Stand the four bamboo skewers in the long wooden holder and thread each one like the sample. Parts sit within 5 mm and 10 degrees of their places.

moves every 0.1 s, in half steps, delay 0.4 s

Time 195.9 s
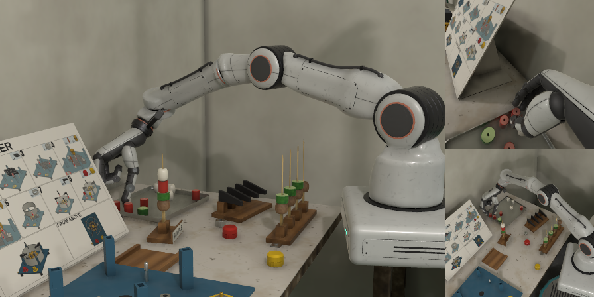C512 R431619647507594467402500478022t522545676i534588678m509588678r486557594l470556585e534530617

Rt500505500i500496500m500495500
Ri500496500
Rt500499500i500495500m500495500
Rt500503499i499499499m499499499r500500499l500500499
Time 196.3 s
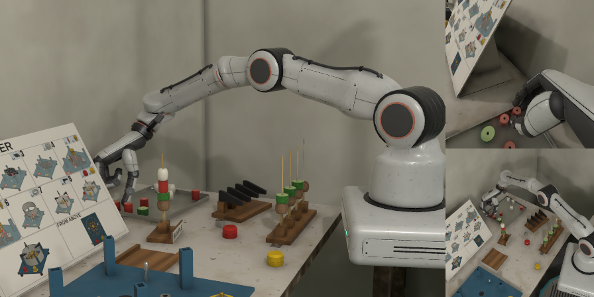C512 R431620647507594467402499478022t522545676i534588678m509588678r486557594l470556585e534531617

Rt500504498r500500496l500500497
Rt500507498i500499499m500499499l500500496
Rt500506499i500498500r500500496
Rt500504500r500501497l501501497
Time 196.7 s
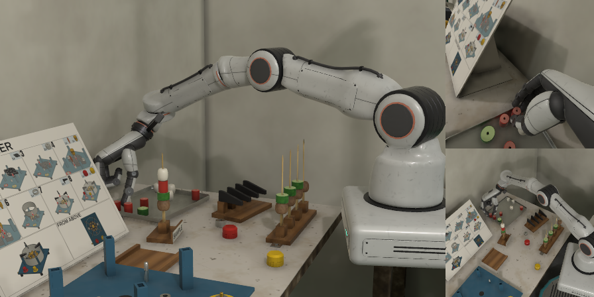C512 R431620647507594467402499478016t522547677i534585678m509584678r486557594l470556585e533531617

hold
Rr500501497l500501498
R501494497
R501472497
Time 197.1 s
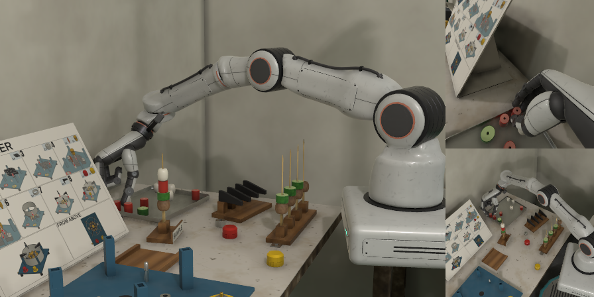C512 R431620647507594467402500478015t521548676i534585678m509584678r486557590l470556581e533531617

R505448497
R521430489500496500500
R543428478500490500500
R564432468500484500500
